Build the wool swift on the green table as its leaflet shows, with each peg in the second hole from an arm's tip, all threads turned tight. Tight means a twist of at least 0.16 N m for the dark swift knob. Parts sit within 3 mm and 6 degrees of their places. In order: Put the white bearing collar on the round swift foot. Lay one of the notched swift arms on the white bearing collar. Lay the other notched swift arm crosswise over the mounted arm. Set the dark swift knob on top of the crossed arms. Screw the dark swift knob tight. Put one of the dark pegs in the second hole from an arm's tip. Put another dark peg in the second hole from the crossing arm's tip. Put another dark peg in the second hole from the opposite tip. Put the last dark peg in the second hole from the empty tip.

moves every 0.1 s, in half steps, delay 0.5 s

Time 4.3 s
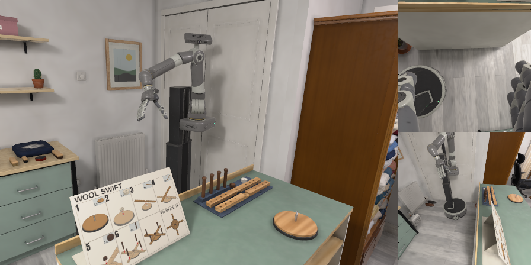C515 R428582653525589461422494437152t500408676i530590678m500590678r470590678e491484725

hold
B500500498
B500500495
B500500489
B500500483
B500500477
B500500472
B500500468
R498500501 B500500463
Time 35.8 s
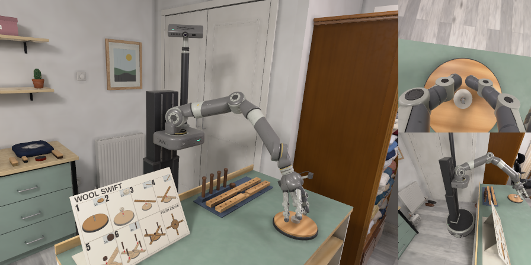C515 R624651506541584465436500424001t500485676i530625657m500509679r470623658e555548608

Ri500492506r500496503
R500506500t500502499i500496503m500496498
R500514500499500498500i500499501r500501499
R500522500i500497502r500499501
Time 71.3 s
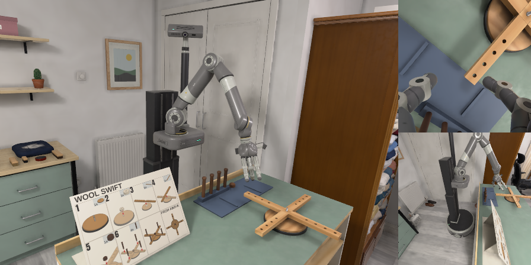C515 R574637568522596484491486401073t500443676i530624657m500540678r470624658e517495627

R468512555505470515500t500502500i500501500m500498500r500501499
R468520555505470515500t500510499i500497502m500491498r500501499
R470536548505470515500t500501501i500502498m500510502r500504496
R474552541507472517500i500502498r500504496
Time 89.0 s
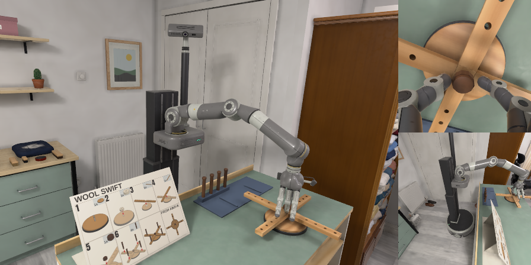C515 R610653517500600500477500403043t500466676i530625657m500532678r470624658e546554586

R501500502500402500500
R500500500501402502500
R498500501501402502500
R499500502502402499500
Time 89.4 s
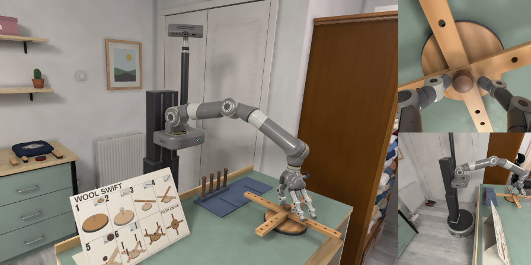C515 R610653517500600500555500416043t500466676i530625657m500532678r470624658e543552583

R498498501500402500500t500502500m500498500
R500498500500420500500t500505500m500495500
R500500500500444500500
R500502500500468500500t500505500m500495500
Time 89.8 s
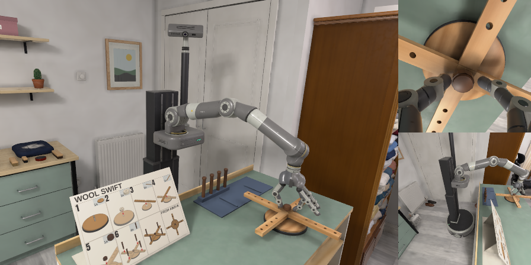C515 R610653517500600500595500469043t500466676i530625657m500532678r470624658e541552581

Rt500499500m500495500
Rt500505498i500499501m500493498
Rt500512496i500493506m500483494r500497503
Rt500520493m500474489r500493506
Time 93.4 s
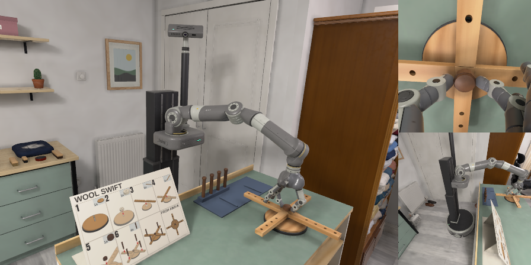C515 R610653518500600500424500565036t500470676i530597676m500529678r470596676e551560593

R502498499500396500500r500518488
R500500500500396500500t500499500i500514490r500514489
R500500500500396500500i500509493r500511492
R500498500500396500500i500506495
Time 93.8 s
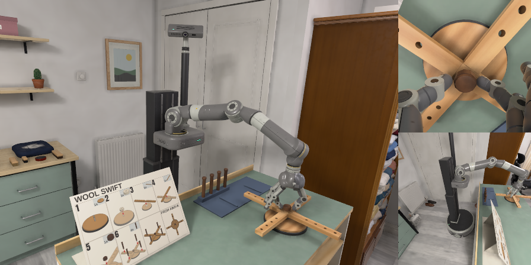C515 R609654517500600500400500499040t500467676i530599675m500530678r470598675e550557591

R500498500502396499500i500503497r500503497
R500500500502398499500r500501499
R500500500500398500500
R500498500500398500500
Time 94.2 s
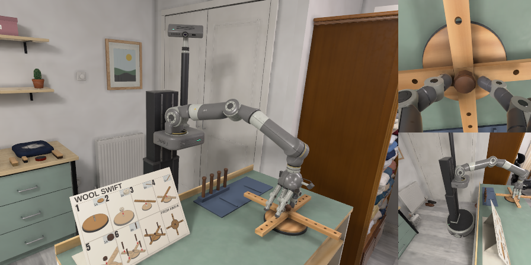C515 R610654517500600500432500426042t500467676i530620661m500532678r470619661e547554588

R501498502500398500500
R500500500500400500500
R500500500500402500500e496500493
R500500500500402500500
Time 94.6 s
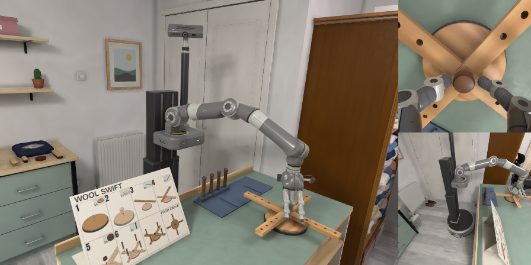C515 R610654517500600500507500400042t500466676i530624657m500532678r470624657e544553585

R501500502500402500500
R498500501500402500500
R500500500500402500500
R500498500500408500500t500504500m500495500
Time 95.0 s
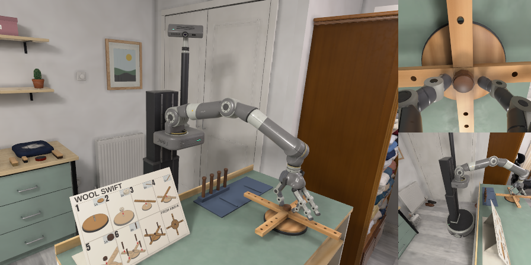C515 R610653517500600500576500435042t500466676i530624657m500532678r470625657e542552582

R500500500500432500500
R500500500500458500500t500504500m500495500
R500500500500480500500t500499500m500495500
Rm500495500
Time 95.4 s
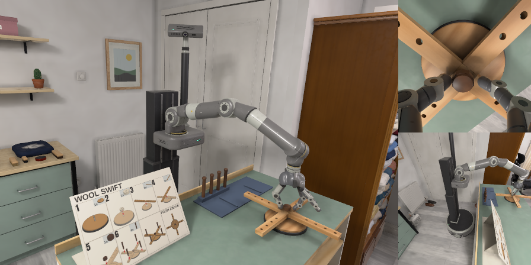C515 R610653518500600500600500507042t500466676i530624657m500532678r470625657e540551579

Rm500495500
Rt500505499i500499501m500494498r500499501
R500500500500508500500t500513497i500495505m500483494r500493506
R500500500500532500500t500520494i500493506m500474488
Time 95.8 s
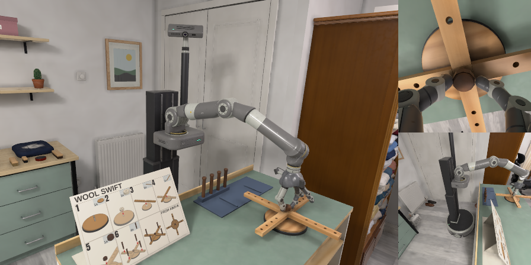C515 R610653518500600500586500551035t500469676i530624657m500527678r470625657e539551578

R500498500500560500500t500519494i500493506m500472488r500492506
R500498500500584500500t500519494i500492506m500471488r500492506
R498498501500596500500i500492506m500472488r500492506
R498498501500600500500i500492506r500492505
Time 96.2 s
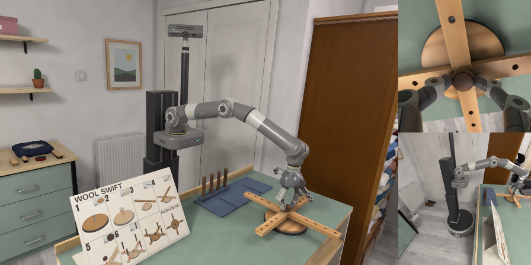C515 R610653518500600500586500551032t500468676i530624657m500524678r470624657e539551578

R500498500500600500500i500492505r500492505
R500498500500600500500i500492505r500492505
R501498502500602500500i500493504r500492505
R501498502500602500500i500493504r500492505
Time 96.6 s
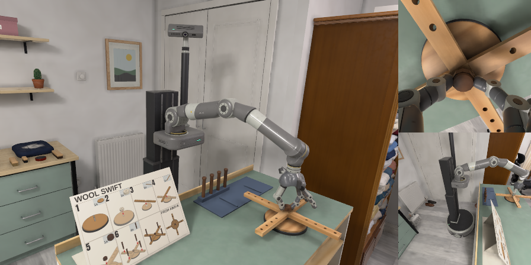C515 R610653517500600500600500502029t500470675i530616664m500523677r470615665e541552580

R501498502500600500500
R501498502500600500500i500495502r500496502
R501498502500600500500
R501498502499600498500i500497501
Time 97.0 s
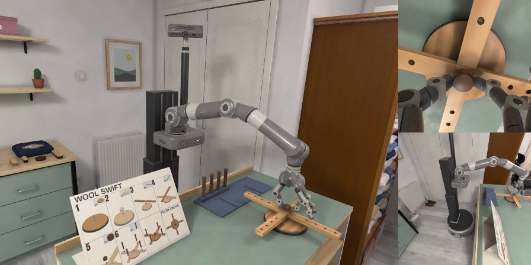C515 R610654517500600500572500430029t500470675i530606671m500523677r470605671e543553583

R502498501499600498500i500496502r500498500
R503498503500600500500
R502498501500602500500r500498501
R502498501500600500500
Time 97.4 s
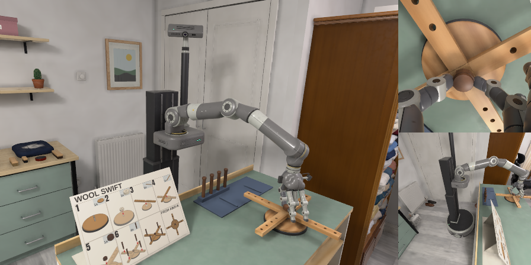C515 R609654517500600500501500400029t500470675i530599675m500523677r470598675e545554586

R502498501500600500500
R504498501500602500500e514516519
R504498501500602500500
R502498501498600501500
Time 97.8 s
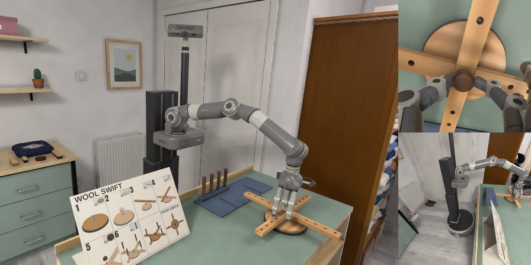C515 R609654517500600500430500429029t500471675i530595676m500523678r470595676e548554589

R502500499498600501500
R502500499500590500500t500512496m500481493
R502498499500562500500t500503499m500495499
Rt500499500m500501500
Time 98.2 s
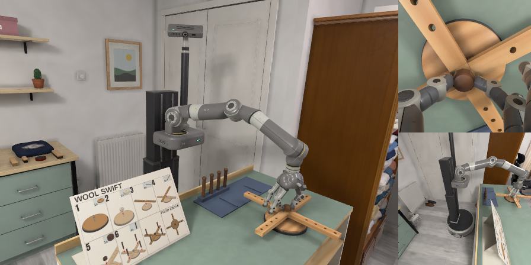C515 R609654518500600500400500501029t500471675i530595677m500524678r470595676e551558592

R500500500499480498500t500497500m500502500
R500500500499444498500t500496500m500502500
R498500499500420500500t500495500i500504498m500505500r500504498
R497500497500404500500i500516491m500505499r500516491
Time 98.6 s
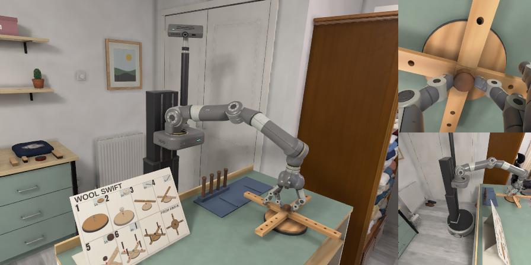C515 R609654518500600500425500566029t500471675i530594677m500524678r470595677e552560594

R499500498500398500500t500499500i500519489m500505499r500522486
R499500498500396500500i500519488m500502500r500521486
R499498498500396500500i500515490r500514490
R498500501500396500500i500511491r500509493
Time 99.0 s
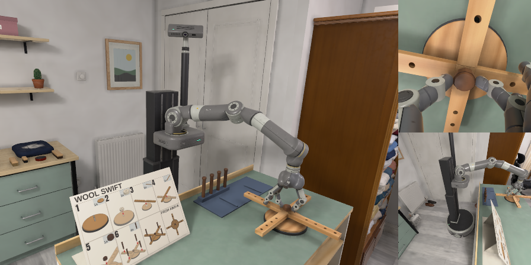C515 R610653518500600500411500547037t500468676i530595677m500528678r470595676e551558593

R500500500500398500500i500507494r500505496
R500498500500396500500i500504496r500503497
R499500498500396500500r500502498
R500500500500396500500
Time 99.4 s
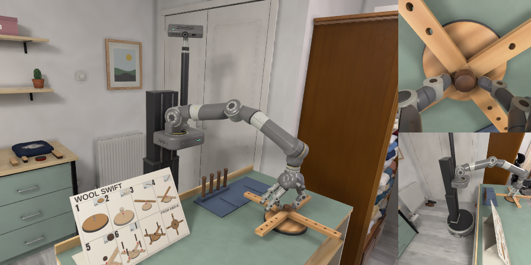C515 R609654517500600500405500469044t500466676i530615665m500533678r470617663e549556590

R500500500500396500500
R502498499500398500500i500501500
R499500498501400502500
R500500500501400502500
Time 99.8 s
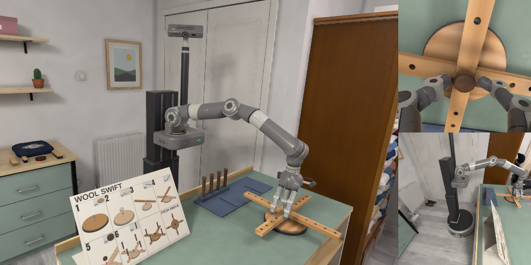C515 R609653517500600500458500409043t500466676i530623658m500532678r470623658e546553587

R501500502500400500500
R502498501500402500500e493498492
R500500500500402500500
R500502500502402499500
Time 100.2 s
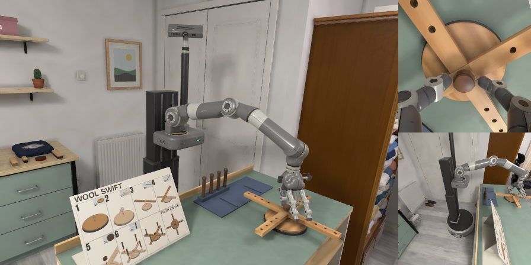C515 R610653517500600500537499407043t500466676i530625656m500532678r470624657e544552583

R500500500500402500500
R500498500500402500500t500501500m500498500
R501498502500418500500t500504500m500495500
R500500500500444500500m500495500
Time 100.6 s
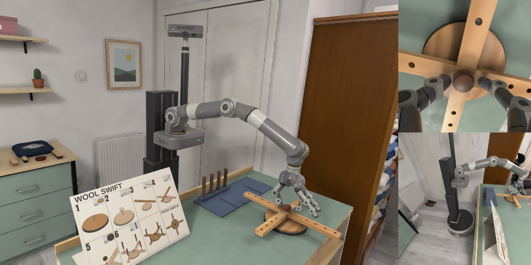C515 R610653517500600500592500460043t500466676i530625657m500532678r470624657e541552581

R500500500500470500500t500504500m500495500
Rt500504500m500495500
R501500502t500499500m500495500
R501500502500500500500t500499500m500499500
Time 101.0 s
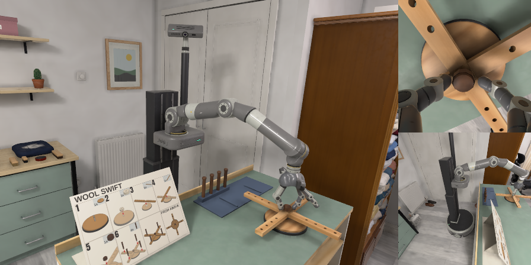C515 R610653518500600500594500534042t500466676i530625657m500532678r470624657e539551578

Rt500506498i500499501m500492497r500499502
R500500500500502500500t500514496i500495504m500482493r500495504
R500500500500520500500t500521493i500492507m500472488r500493506
R500498500500546500500i500492506m500473489r500492506
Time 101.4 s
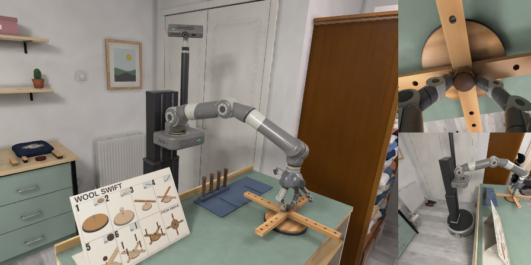C515 R610654517500600500586500552033t500470676i530625657m500526678r470624657e539551578

R500498500500572500500i500492506m500473489r500492506
R500498500500592500500i500492506r500492506
R500498500500600500500i500492505r500492505
R500498500500600500500i500492505r500492505
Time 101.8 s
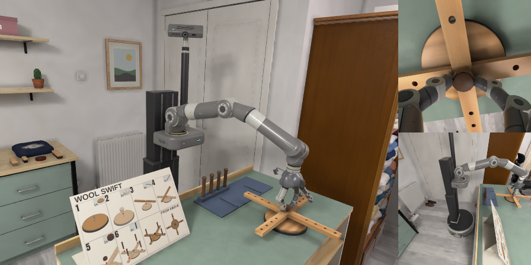C515 R610654518500600500587500550030t500470675i530622659m500524677r470622659e539551578

R500498500500600500500i500492505r500492505
R500498500500602500500i500492505r500492505
R501498502500602500500i500492505r500492505
R501498502500600500500i500495503r500491504
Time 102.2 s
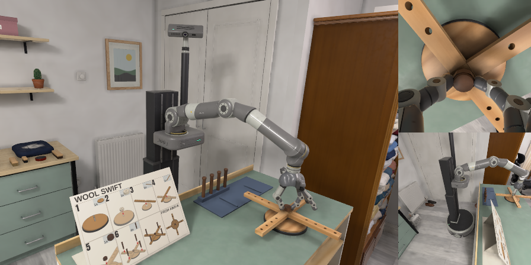C515 R610654517500600500600500492029t500471675i530613667m500524677r470612666e541552580

R501498502500600500500
R501498502500600500500e514506521
R501498502500600500500
R501498502500600500500
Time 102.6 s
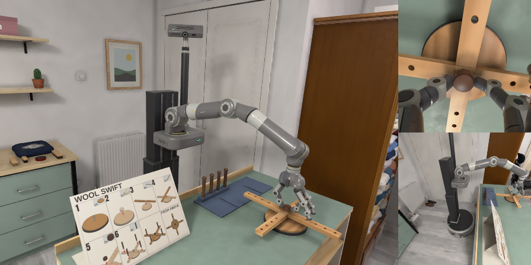C515 R610654517500600500564500423029t500471675i530603673m500524677r470603672e543553583

R501498502500600500500
R502498501500602500500
R502498501500602500500
R502498501500600500500
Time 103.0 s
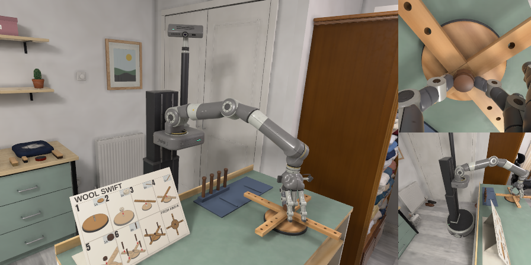C515 R609654517500600500491500400029t500471675i530599675m500524677r470595676e546554586

R502498501498600501500
R502498501498600501500
R502498501499600498500
R502498501499600498500
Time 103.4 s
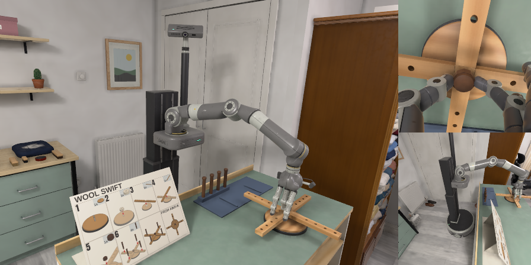C515 R609654517500600500423500437029t500472675i530599675m500524677r470595676e548556589

R502498499500600500500t500516495m500475490r500500501
R502500499500578500500t500507498m500488497
R502498499500546500500t500499500m500500501r500499500
R500498500500502500500t500498500m500501500r500499500
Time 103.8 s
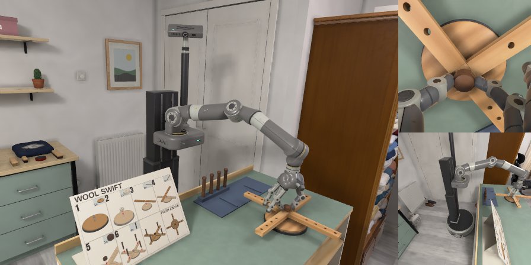C515 R609654518500600500401500510029t500472675i530599675m500524677r470595676e551558593

R500500500500460500500t500497500m500502500
R498502499500428500500t500496500m500503499
R497500497499410498500i500502499m500504499r500503499
R498500499499402498500t500499500m500504499
